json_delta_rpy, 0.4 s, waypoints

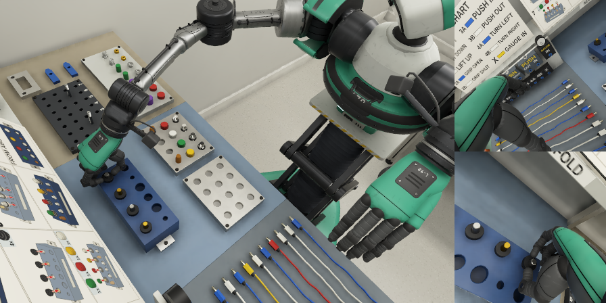R 704 -260 58, -4 2 -100, 100 1 -4, 11, tips 18 29 106, 18 65 108, 7 45 63, -10 43 56, -22 42 51. L 475 181 296, 0 0 -100, -100 0 0, 96, tips 15 12 123, 21 -106 124, 4 -106 125, -13 -107 122, -28 -104 102. Base. Camera 814 157 727, -47 -37 -80, -74 66 13

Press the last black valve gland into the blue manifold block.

{"right": {"position": {"x": -0.1, "y": -0.1, "z": -5.7}, "grip": 0.00, "thumb": {"thumb_x": -0.4, "thumb_y": 4.7, "thumb_z": -2.7}, "index": {"index_x": 1.0, "index_y": -6.3, "index_z": -2.9}, "middle": {"middle_x": 0.0, "middle_y": 0.0, "middle_z": -0.1}, "ring": {"ring_x": -0.5, "ring_y": -0.5, "ring_z": 0.5}, "little": {"little_x": 0.6, "little_y": -0.8, "little_z": 0.2}}, "left": {"position": {"x": -0.1, "y": 0.0, "z": 0.1}}, "base": {"forward": -0.1, "left": 0.0, "turn_left": 0.0}}
